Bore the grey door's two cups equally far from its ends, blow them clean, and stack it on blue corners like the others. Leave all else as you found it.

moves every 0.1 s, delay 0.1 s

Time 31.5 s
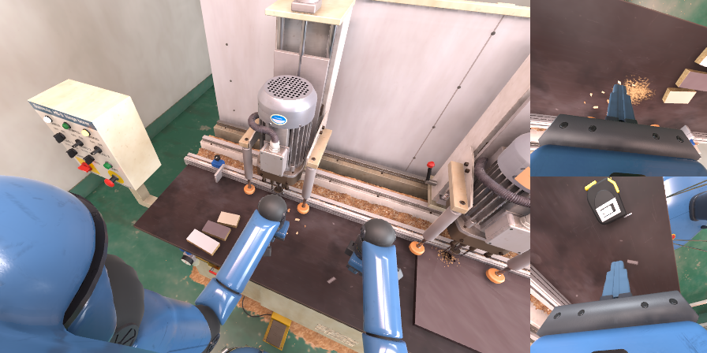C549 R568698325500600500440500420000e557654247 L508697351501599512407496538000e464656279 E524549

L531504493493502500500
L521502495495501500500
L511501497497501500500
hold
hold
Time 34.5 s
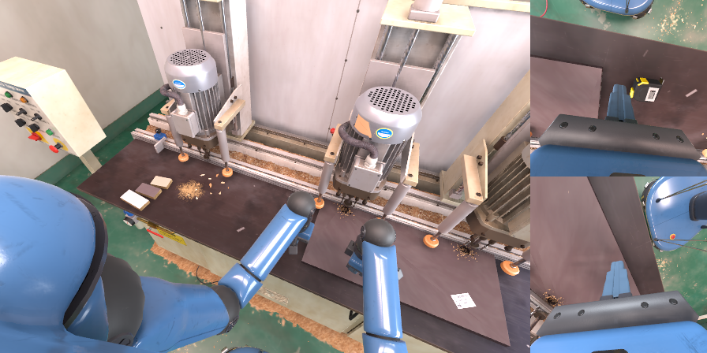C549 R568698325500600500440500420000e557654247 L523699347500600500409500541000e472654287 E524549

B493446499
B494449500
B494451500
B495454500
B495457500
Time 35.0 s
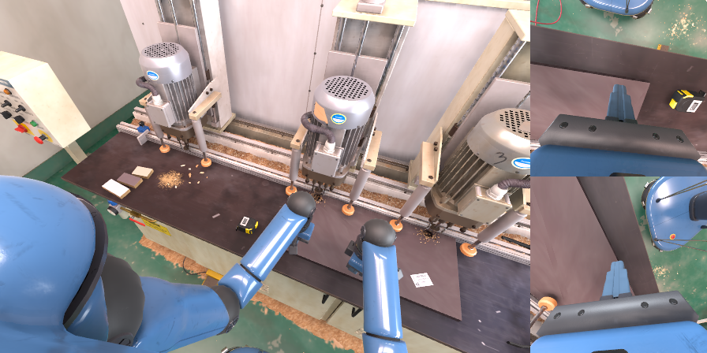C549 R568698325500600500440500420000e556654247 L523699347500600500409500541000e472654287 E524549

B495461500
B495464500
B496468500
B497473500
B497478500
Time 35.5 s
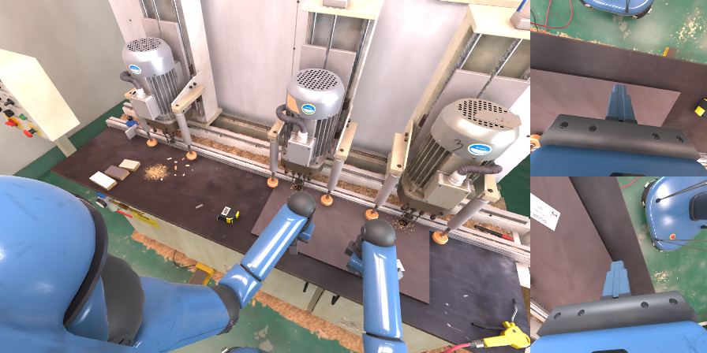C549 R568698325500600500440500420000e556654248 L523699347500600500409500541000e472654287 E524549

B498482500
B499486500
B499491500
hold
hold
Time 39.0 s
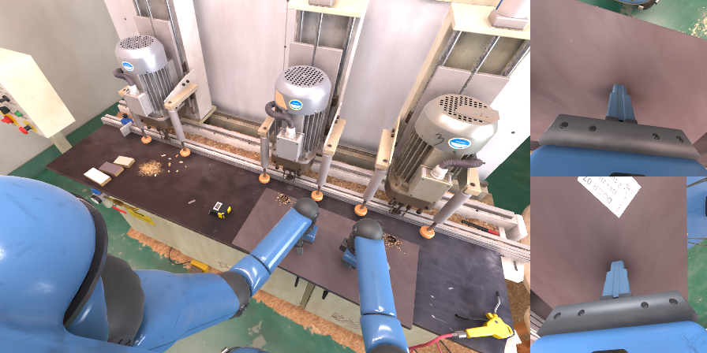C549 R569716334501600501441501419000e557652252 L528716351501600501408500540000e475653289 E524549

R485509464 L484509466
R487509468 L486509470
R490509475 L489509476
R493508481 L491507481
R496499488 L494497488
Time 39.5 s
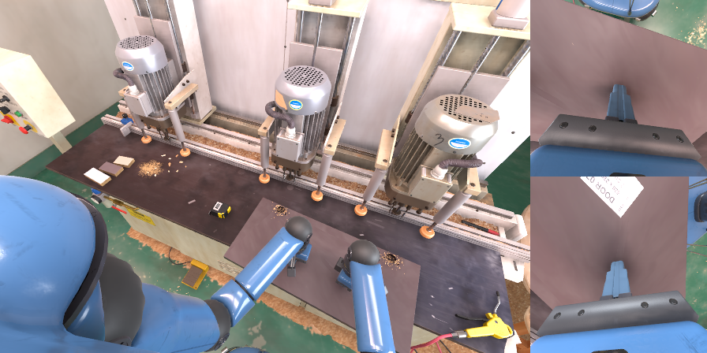C549 R563716319501600501441502419000e555656239 L522716337501600501408500540000e467656278 E524549

R499487493 L496485495
R504473498 L496472500500501500500
R510468497500498500510 L490467501500501500510
R523477493500495500509 L477474504500502500508
R536489489500492500514 L465484508500504500511
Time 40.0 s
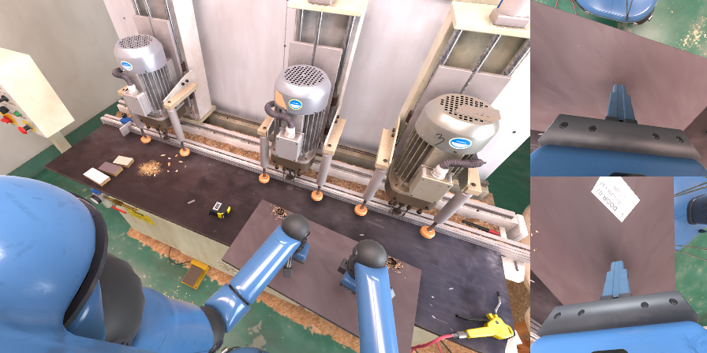C549 R564706316500600500442500418000e555657236 L519706335500600500409500541000e465657276 E524549

R544497487499491500500 L458490510500505501500
R548501487500490500511 L455493510500505501510
R549502487500490500500 L455493510500505501500
R549502486500490499509 L455493510500504501505
R549502486500490499500 L454494510500504500500
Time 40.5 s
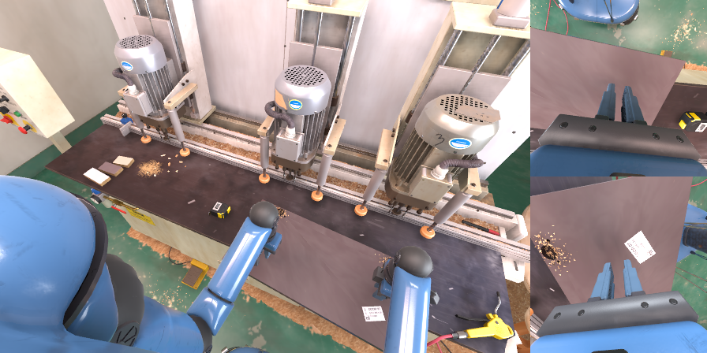C549 R588704309499600500457500410021e559657235 L496699340500600500413500548016e458658271 E524549

R549502486500490499507 L454494510500505500506
R549501487500490499500 L455493510500505501500
R549501487499490499507 L454493511500505501505
R550501487499490499500 L454494511500505501500
R549502487500490499507 L455494511500505501505
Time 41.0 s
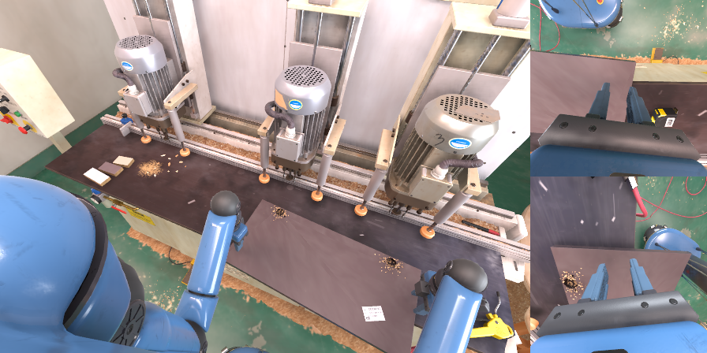C549 R616705301499600500476500403041e567655239 L471695346501600500417501556032e456658270 E524549

R549502486500490500500 L454493510500505501500
R549501486500490500506 L455493510500505501505
R549501487500490499500 L457494510500504501500
R548501487500490499506 L460494510500504501500
R544501488500491499500 L468495507500503501500
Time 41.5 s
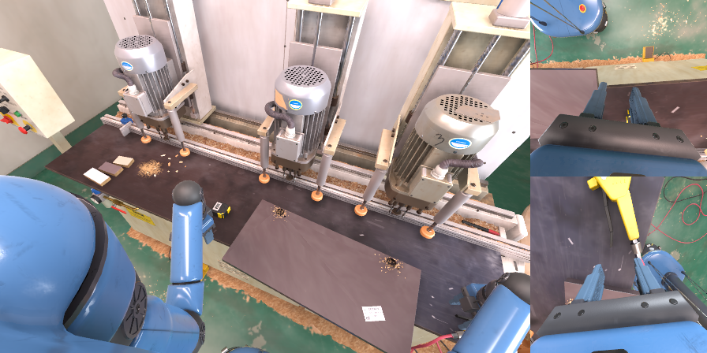C549 R643706294499600500495500400054e581650244 L446692351500600500423500563042e454657276 E524549

R538501489500493499500 L478497505500502501500
R529500492500494499500 L489499503
R520500494500496499500 L497499501500500500503
R511500497500498500500
R503499499500499500503
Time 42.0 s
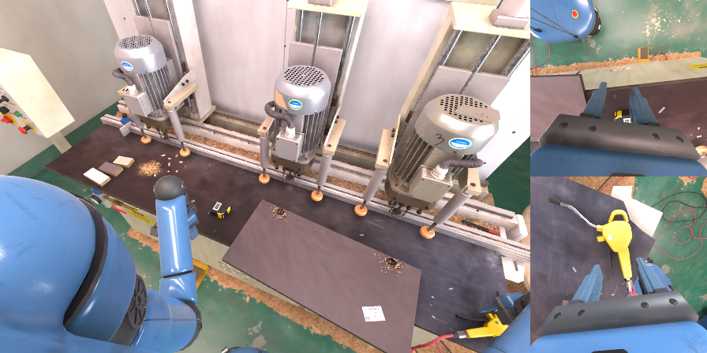C549 R663706288500600500508500400060e595644246 L436690354500600500425500566042e451657280 E524549

hold
R499500501 L499500500500500500503
hold
R500500500500500500503 L500500500
hold
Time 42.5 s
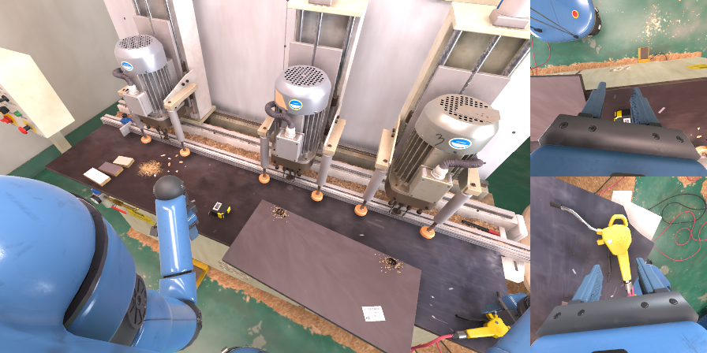C549 R663706288500600500509500400063e595644247 L435690354500600500425500566045e452657280 E524549

hold
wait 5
R499499500
hold
hold
R500500500
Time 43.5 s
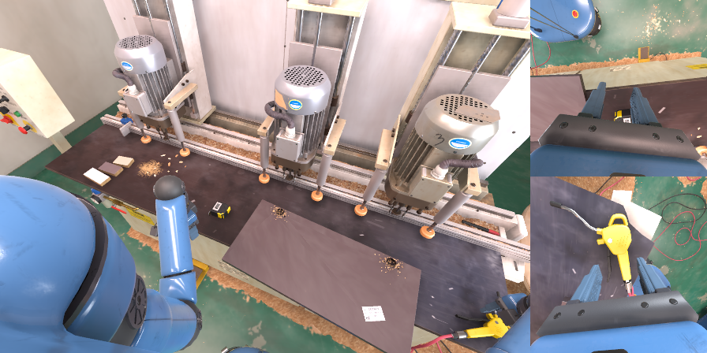C549 R663706288500600500509500400063e595644246 L436690354500600500425500566045e452657280 E524549

R500502500
R500508500
R499515500
R499517500
R500516500
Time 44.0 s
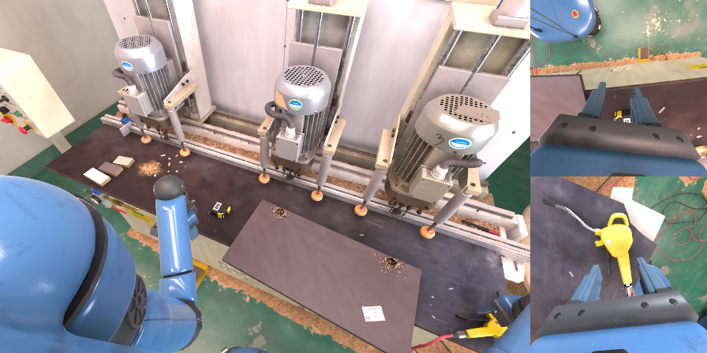C549 R662711288500600500509500400063e595644247 L436690354500600500425500566045e452657280 E524549

R500515500
R499514500
R499512500
R500511500
hold
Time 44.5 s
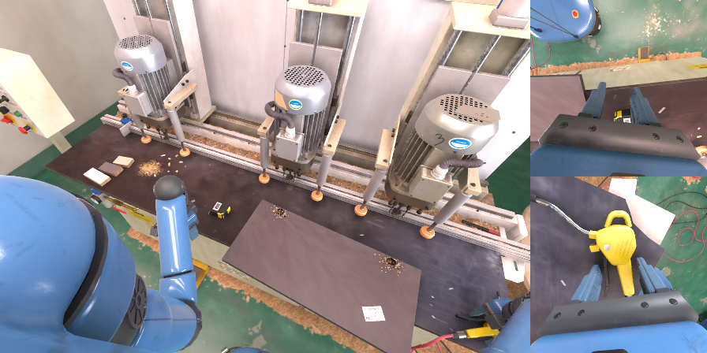C549 R662720288500600500509500400063e596642248 L436690354500600500425500566045e452657280 E524549

R500501500
R500500500500500500478
hold
hold
hold
hold
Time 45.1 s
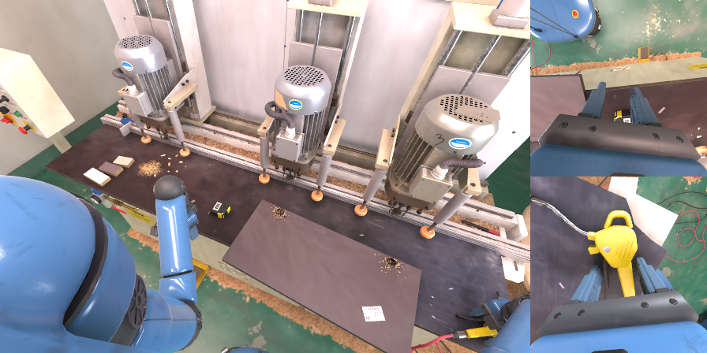C549 R662720288499600500509500400063e596642248 L436690354500600500425500566045e452657280 E524549

hold
R500498500500500500497
R500492500
R500485500
R500480500
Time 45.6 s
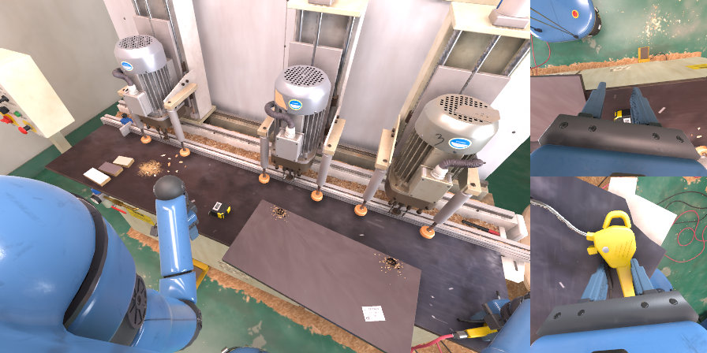C549 R662719288499600500509500400042e596643247 L435690354500600500425500566045e451657280 E524549

R500478500
R500481500500500500500
R500487500
R500493500
hold
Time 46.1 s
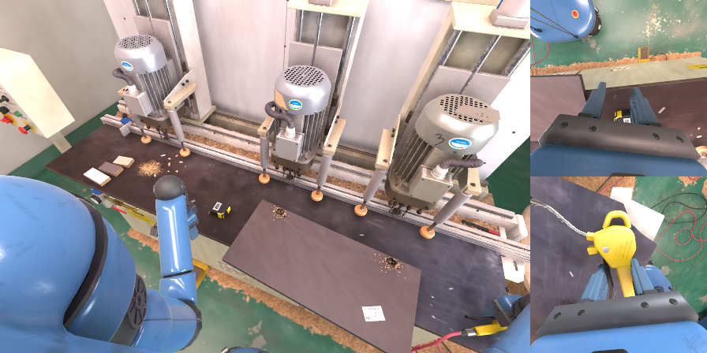C549 R662709288500600500509500400042e595644247 L436690354500600500425500566045e452657280 E524549

hold
hold
R491497509503503502500
R482495519505506505500
R474494528507509508500
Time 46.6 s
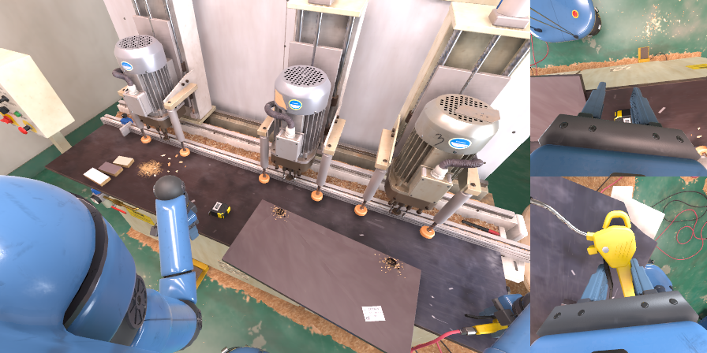C549 R659708291497600503505503400042e593644247 L435690354500600500425500566045e451657280 E524549

R467492535510512509500
R460490539511513512500
R456489541511514514500
R453486541510515516500
R451484539509515517500
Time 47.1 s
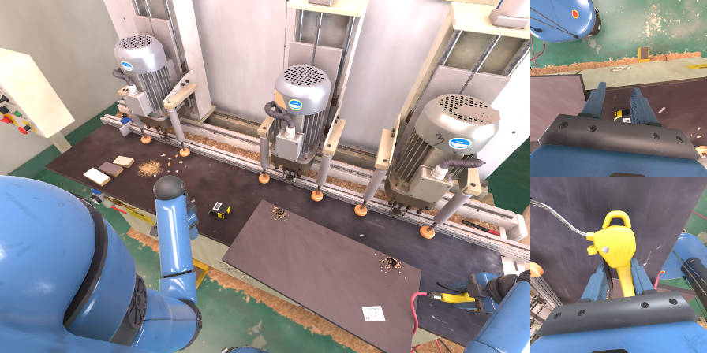C549 R642704309482596522482518403042e589646248 L435690354500600500425500566045e452657280 E524549

R450483537508514519500
R449482534507513521500
R447480531505512522500
R447478528504512523500
R446476524502511525500
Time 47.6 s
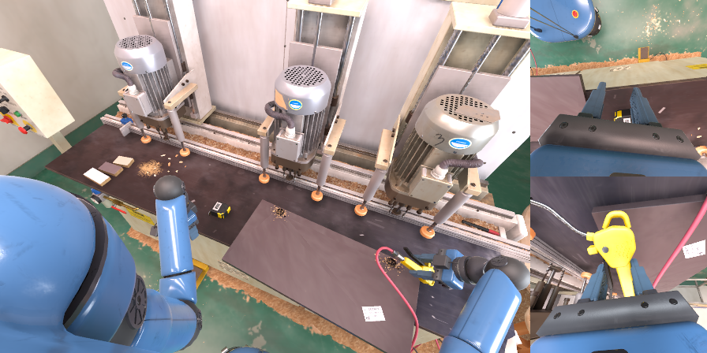C549 R613695329457580541450517415042e581649249 L435690354500600500425500566045e452657280 E524549

R445475521501509527500
R445474517499507528500
R446473513497506528500
R447472510496505528500
R447474509495503527500
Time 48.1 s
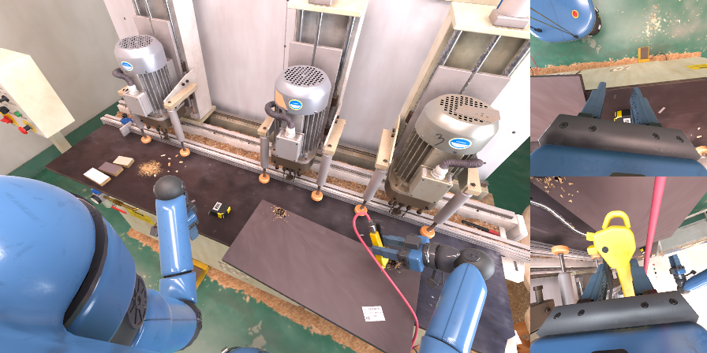C549 R583681340431552550435486425042e574651248 L436690354500600500425500566045e452657280 E524549

R448479513495502522500
R449486518497501516500
R450494523499501509500
R450500528499501504500
R450502531
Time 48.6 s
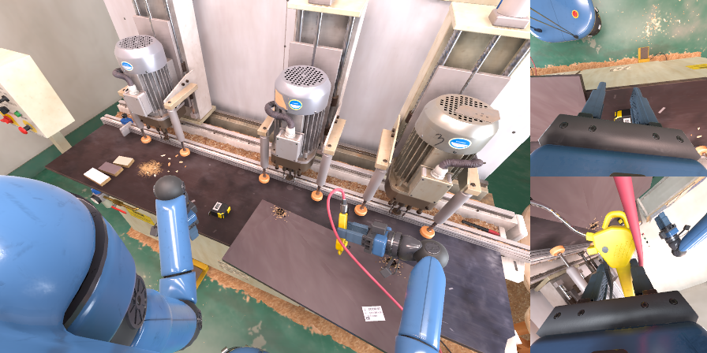C549 R554672349418529550442459430042e566653248 L436690354500600500425500566045e452657280 E524549

R450503531
R450504531
R451503532
R451503532
R450504531
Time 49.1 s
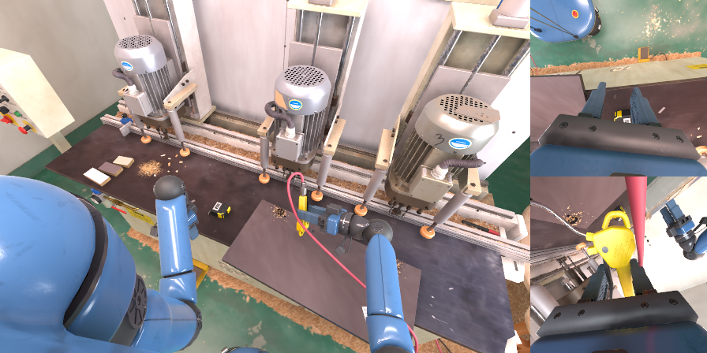C549 R523673368418528550443457430042e558648262 L436690354500600500425500566045e452657280 E524549

R450504531
R452503531
R458503528
R465503523
R473502517
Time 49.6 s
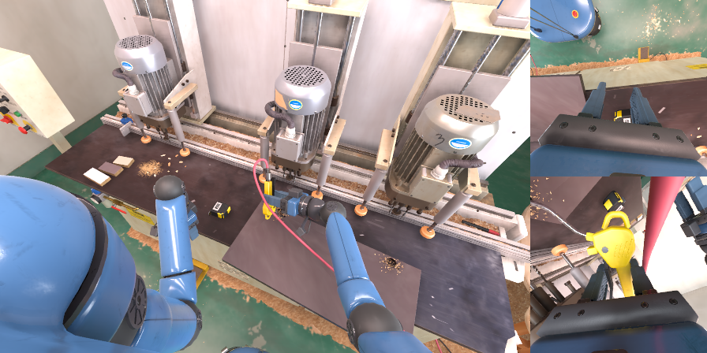C549 R499675382418528550443457430042e551640276 L436690354500600500425500566045e452657280 E524549

R482501512
R492500506
hold
hold
hold
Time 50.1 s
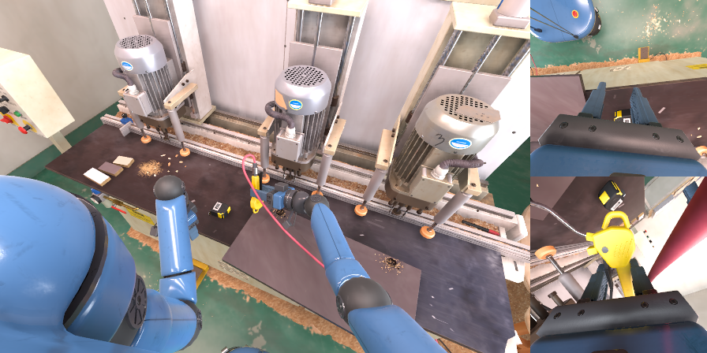C549 R490676388418528550443457430042e546633284 L436690354500600500425500566045e452657280 E524549

hold
hold
R500499500501500500490
R500499500501500500490
R500500500500500500490
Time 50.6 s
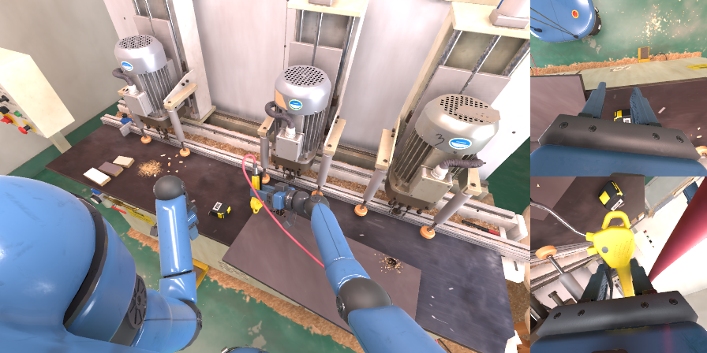C549 R490676388418528550442458430042e546633284 L436690354500600500425500566045e452657280 E524549

hold
hold
R500499500500500500490
R500499501501500500490
R500500501501500499490
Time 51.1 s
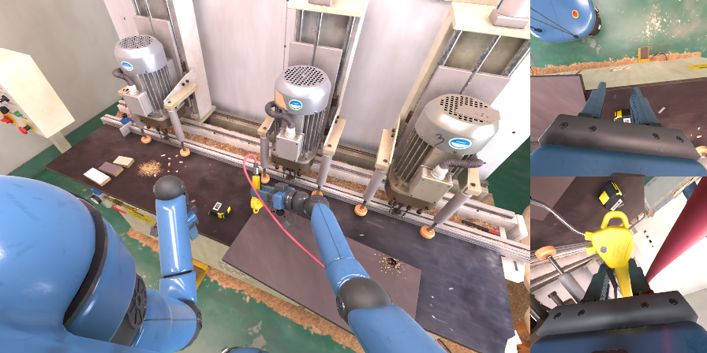C549 R490676388418528550443457430036e546632284 L436690354500600500425500566045e452657280 E524549

R502500499
R506500497
R510500495
R511499495
R510499495
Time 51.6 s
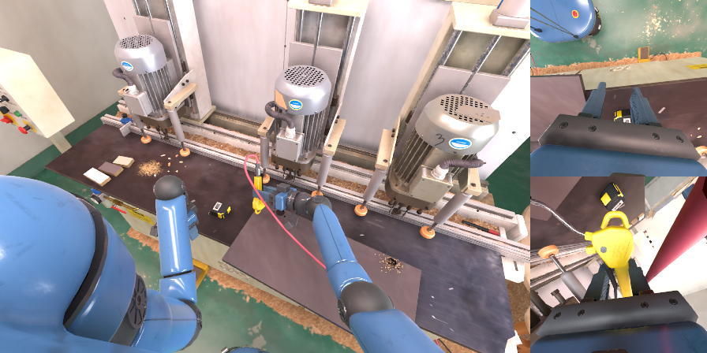C549 R493676387418529550442458430036e548634282 L436690354500600500425500566045e452657280 E524549

R510500495
R510500495
R510500495500500500500
R511499495500500500504
R513500493
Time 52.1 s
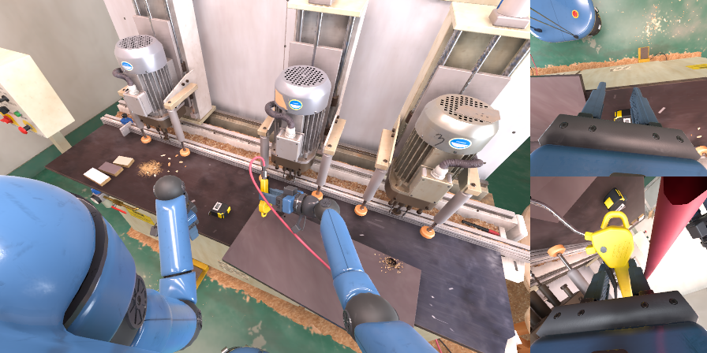C549 R498676384418529550442458430036e550638278 L436690354500600500425500566045e452657280 E524549

R517500490500500500510
R524499487501500500504
R530499483
R536499480
R541499477500500501492
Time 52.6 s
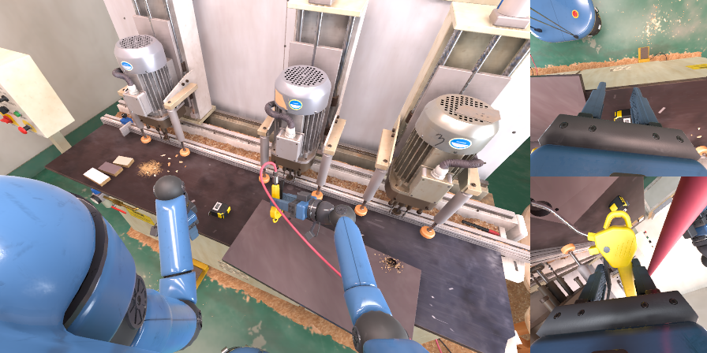C549 R510676378418529550442458430047e555644269 L436690354500600500425500566045e452657279 E524549

R548500474
R553500472500500500500
R555500471
R555500471
R554500471
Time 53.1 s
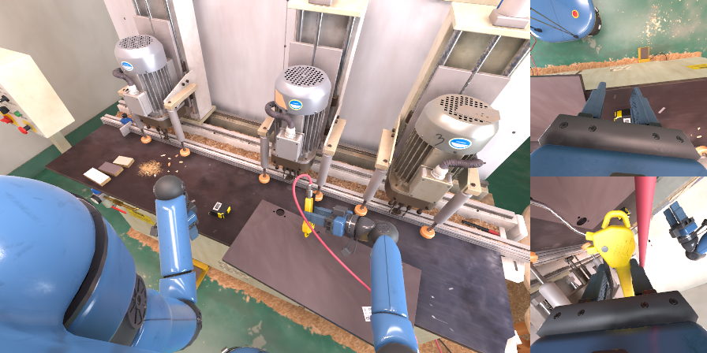C549 R540676361418528550442458430041e565651255 L436690354500600500425500566045e452657280 E524549

R554501471
R555500471
R553500471500500500490
R549500474
R542500478500499500490
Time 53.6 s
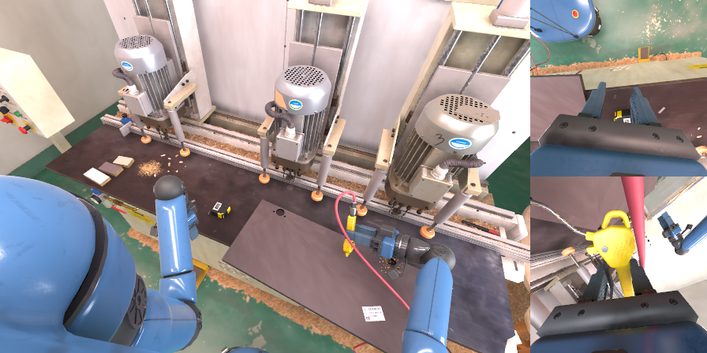C549 R567676346418528550442458430041e572651250 L436690354500600500425500566045e452657280 E524549

R534499483
R526499487
R521500489501500500490
R517500492501500500490
R513500494500500499490
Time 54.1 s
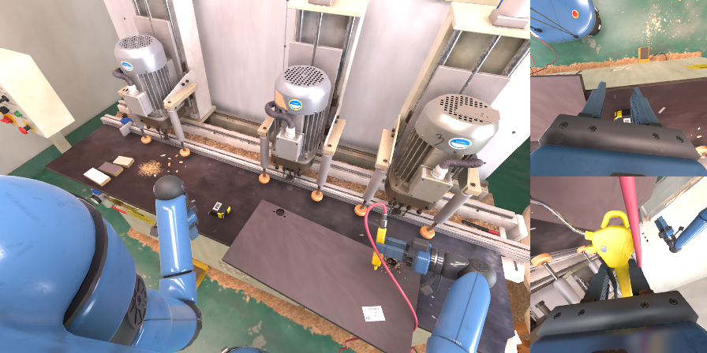C549 R585676337418528550443457430036e579650249 L436690354500600500425500566045e452657280 E524549

R510500495
R509500495
R510500495501500500500
R510500495
R510499495
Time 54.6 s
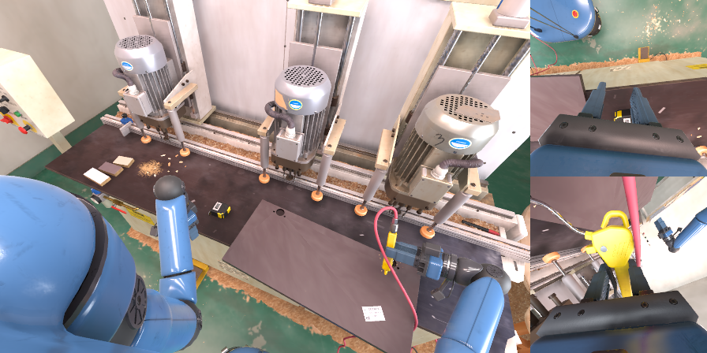C549 R591676333418528550442458430036e582649249 L436690354500600500425500566045e452657280 E524549

R510499495
R511499495500500500505
R513498494
R518497491500500499510
R524496488501500498505
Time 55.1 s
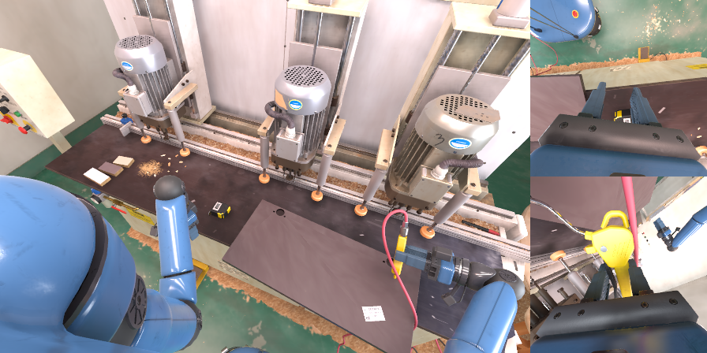C549 R597676330418528550443457430036e585647249 L436690354500600500425500566045e452657280 E524549

R525499487501499494500
R524508488502497487500
R524516488503495480500
R525523487502494474500
R527526486502492471500
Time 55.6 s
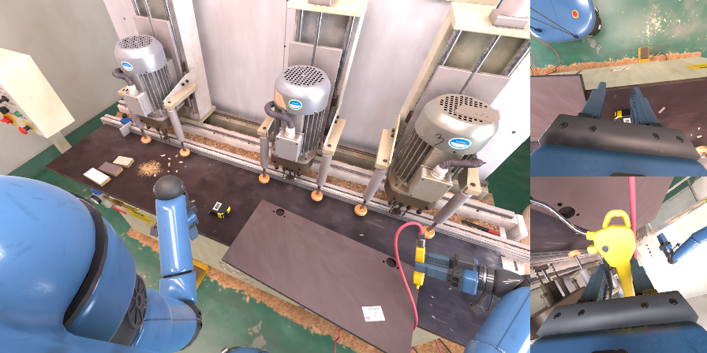C549 R612680323425546547438475426042e591645249 L435690354500600500425500566045e451657280 E524549

R531526483502490470500
R534525480500488470500
R535524477499487471500
R537522475497485472500
R539520472495483474500
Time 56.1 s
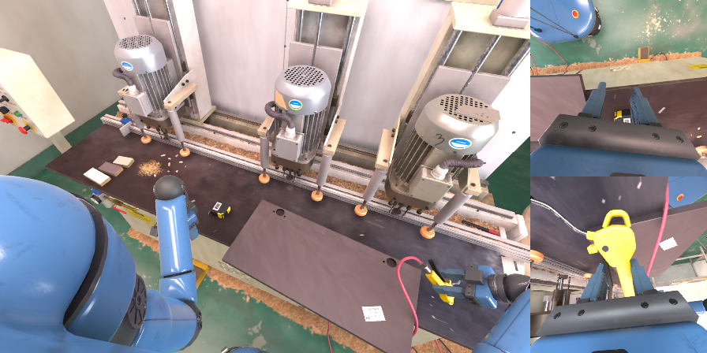C549 R628694313449579535449506414042e592645247 L435690354500600500425500566045e452657280 E524549

R540516470494482475500
R540514468492481476500
R538512469491481478500
R534509472491483481500
R528506477492486485500
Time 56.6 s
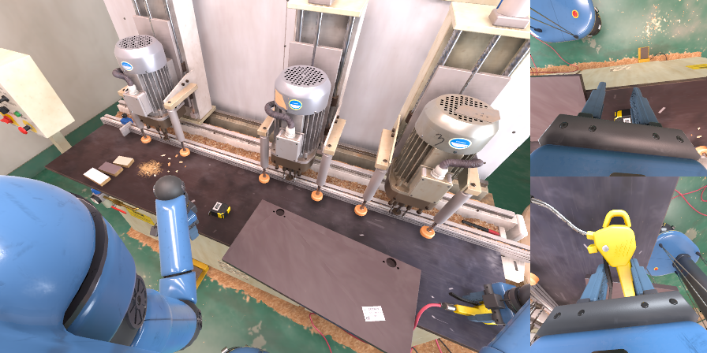C549 R650703296483598511486509401043e592645246 L435690354500600500425500566045e452657280 E524549

R520503483494490489500
R512501489496494493500
R505500496498497497500
hold
hold
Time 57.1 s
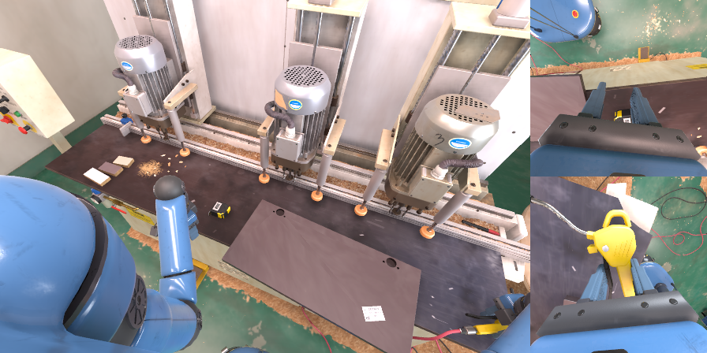C549 R660705288500600500504500400042e592645246 L435690354500600500425500566045e452657280 E524549

hold
hold
hold
hold
hold
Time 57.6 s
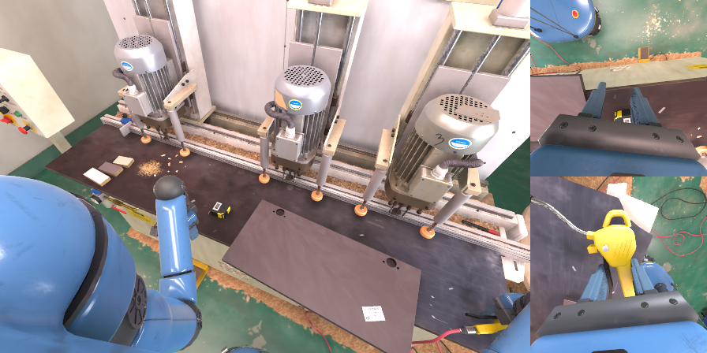C549 R660705288500600500504500400042e592645246 L435690354500600500425500566045e452657280 E524549

hold
hold
hold
hold
hold
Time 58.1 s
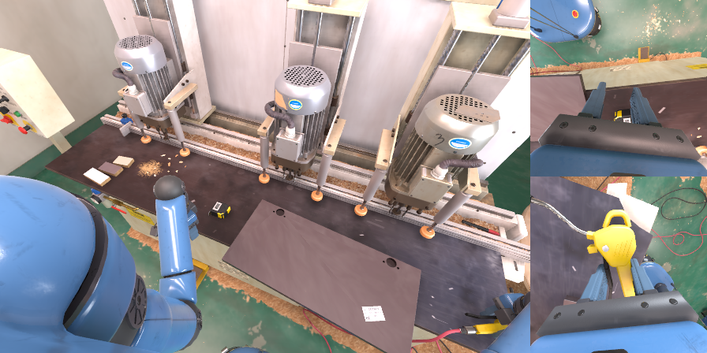C549 R660705288500600500504500400042e592645246 L435690354500600500425500566045e452657280 E524549

hold
hold
hold
hold
hold
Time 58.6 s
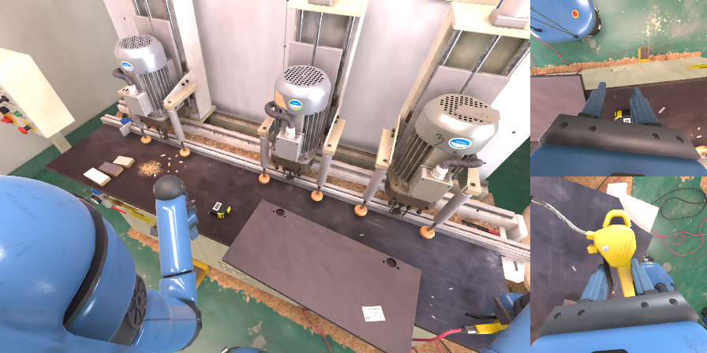C549 R660705288500600500504500400042e592645246 L435690354500600500425500566045e452657280 E524549

hold
hold
hold
hold
hold
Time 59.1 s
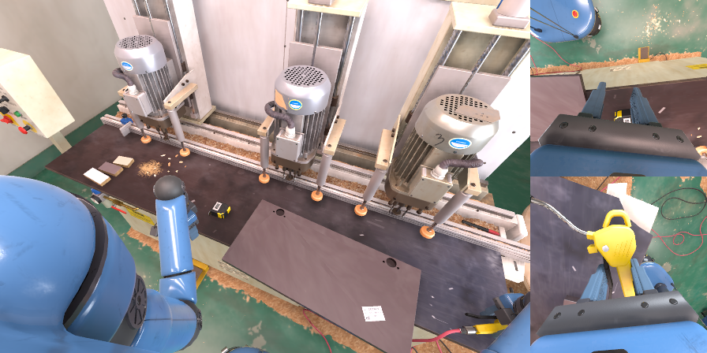C549 R660705288500600500504500400043e592645246 L435690354500600500425500566045e452657280 E524549

hold
R500509500 L511499501500499500500
R500518500 L524499502501497500500
R500519500 L533499503501496500500
R501516500 L539499504500495500500
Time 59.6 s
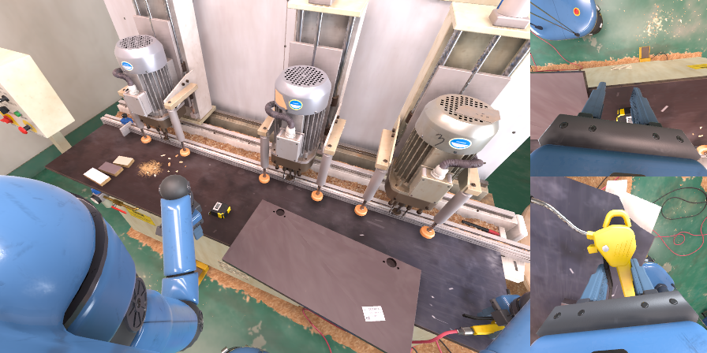C549 R660710288500600500504500400043e593645246 L443690354500600500423500564045e453657279 E524549

R500514500 L542499504500495500500
R500514500 L542499504500495500500
R499513500 L542498504500494499500
R499512500501500500522 L542498504500494499500
R500507500 L541498503500494499500
